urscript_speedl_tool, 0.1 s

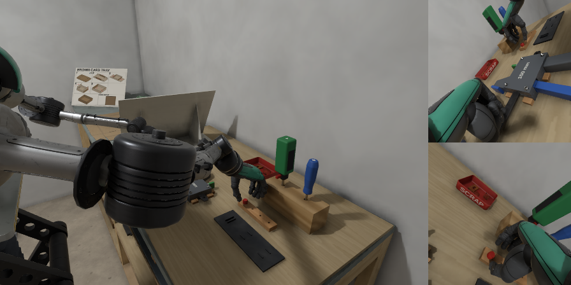R 98 449 629, 6 100 4, 84 -7 54, 34, tips 15 22 124, 21 72 125, 4 71 125, -13 72 122, -28 74 109. L -130 466 819, 27 96 -3, -96 27 10, 0, tips 21 -44 80, 17 -48 125, 7 -43 74, -10 -40 66, -23 -38 59. Base. Camera 508, 0 40 92, 100 0 0

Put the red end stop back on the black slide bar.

speedl(in_tool([0.005, 0.005, 0.064, 0.00, 0.00, 0.00]), a=5) # right
rq_move(163) # right
set_thumb([0.000, 0.000, 0.000]) # right
set_index([0.000, 0.000, 0.000]) # right
set_middle([0.000, 0.000, 0.000]) # right
set_ring([0.000, 0.000, 0.000]) # right
set_little([0.000, 0.000, 0.000]) # right
speedl(in_tool([0.000, 0.000, 0.000, 0.00, 0.00, 0.00]), a=5) # left
rq_move(255) # left
set_thumb([0.000, 0.000, 0.000]) # left
set_index([0.000, 0.000, 0.000]) # left
set_middle([0.000, 0.000, 0.000]) # left
set_ring([0.000, 0.000, 0.000]) # left
set_little([0.000, 0.000, 0.000]) # left
set_base([0.000, 0.000, 0.00])
